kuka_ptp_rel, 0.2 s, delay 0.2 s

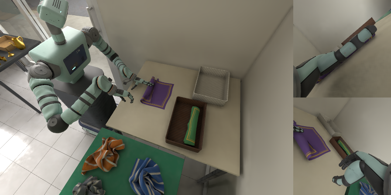R joints 66 51 -50 121 65 -98 93, 536 -102 151, 14 3 -99, 97 20 14, 31, tips 13 17 105, 17 61 105, 3 61 105. L joints 17 27 -29 111 -5 -58 74, 529 155 -15, 47 -11 -87, -88 -6 -47, 81, tips 102 -1 27, 23 -124 77, 4 -130 84. Torso joints 177. Base. Camera 880 -511 838, -28 54 -79, 92 38 -7

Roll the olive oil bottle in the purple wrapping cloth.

R: PTP_REL {A1 -0.06, A2 -0.05, A3 -0.04, A4 -0.11, A5 -0.10, A6 0.12, A7 -0.10}
L: PTP_REL {A1 2.24, A2 0.31, A3 -0.45, A4 -2.56, A5 0.48, A6 0.68, A7 0.73}
L: SET_index({index_x -0.9, index_y -0.6, index_z -0.5})
L: SET_middle({middle_x -0.1, middle_y 1.6, middle_z 1.1})
